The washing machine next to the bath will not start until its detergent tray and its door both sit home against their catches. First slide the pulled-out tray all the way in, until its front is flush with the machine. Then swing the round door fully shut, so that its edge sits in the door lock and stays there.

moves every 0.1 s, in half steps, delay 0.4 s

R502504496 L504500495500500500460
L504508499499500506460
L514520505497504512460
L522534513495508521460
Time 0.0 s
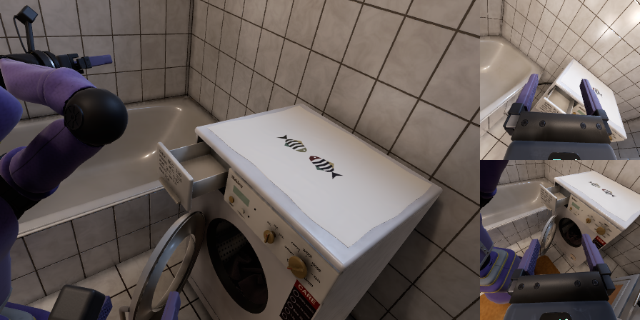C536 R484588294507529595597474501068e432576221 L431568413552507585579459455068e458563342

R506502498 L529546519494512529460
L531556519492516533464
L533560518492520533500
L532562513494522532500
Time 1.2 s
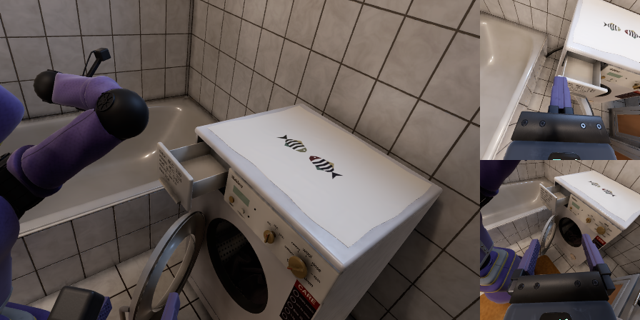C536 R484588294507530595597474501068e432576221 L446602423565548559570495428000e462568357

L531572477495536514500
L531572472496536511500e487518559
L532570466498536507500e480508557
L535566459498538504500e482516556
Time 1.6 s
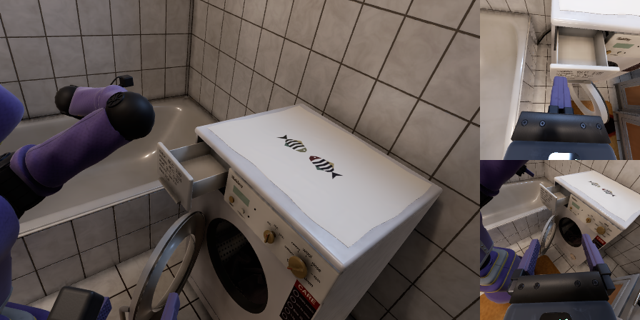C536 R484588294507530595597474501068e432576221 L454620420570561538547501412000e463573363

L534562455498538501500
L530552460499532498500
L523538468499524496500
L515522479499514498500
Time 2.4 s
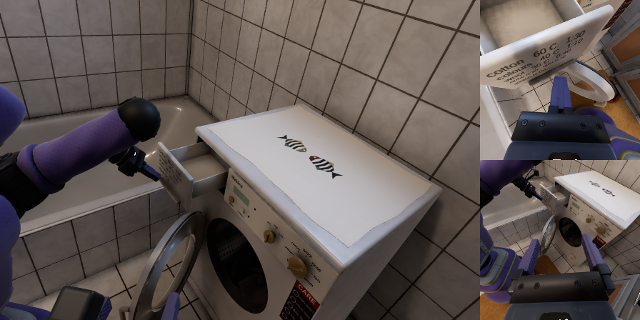C536 R484588294507530595597474501068e432576221 L465643407577563503504500400000e463579372

L512500503
L524500512502498499500
L534500519500496497500
L539500523500496497500
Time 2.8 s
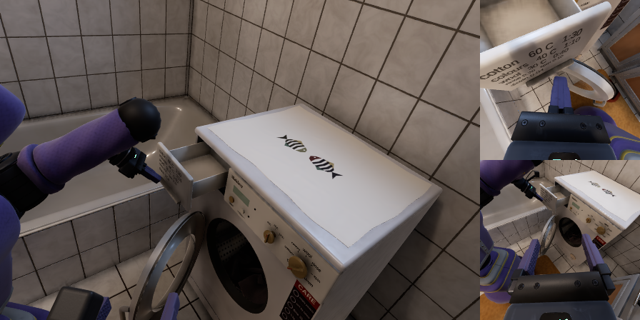C536 R484588294507529595597474501068e432576221 L465643407578563503504500400000e463579372

L546500528500494497500
L554500537502492496500
L562500544501492494500
L566500546501492494500
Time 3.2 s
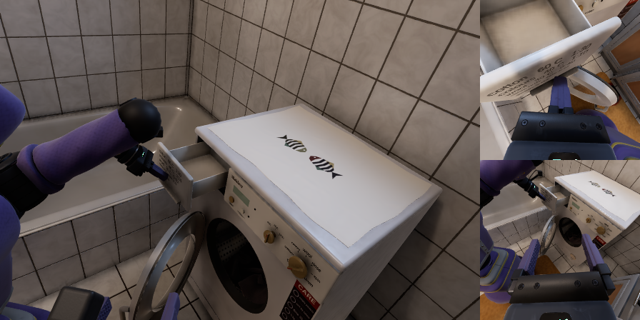C536 R484588294507530595597474501068e432576221 L471643412578562505506500400000e464579371

L561500542502492496500
L552500536502492496500
L540500528502494496500
L529500519502496496500
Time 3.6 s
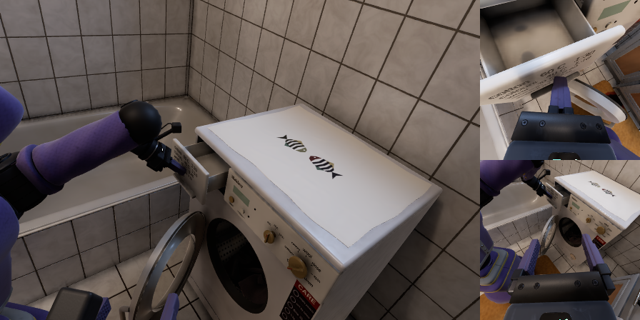C536 R484588294507529595597474501068e432576221 L484643421580559509512500401000e464581371

L522500513500496497500
L517500510
L511500504
L508500501
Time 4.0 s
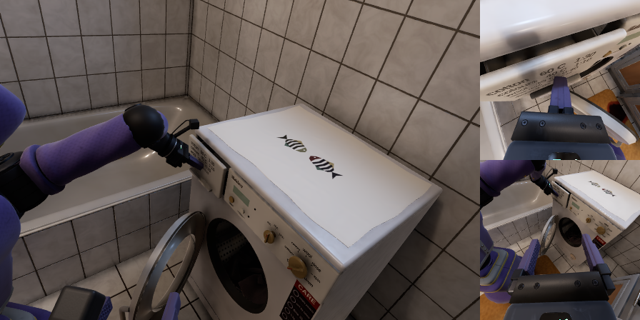C536 R484588294507530595597474501068e432576221 L493643428581557513515500401000e465583373

hold
hold
L492506486502508499500
L476512471503516500500
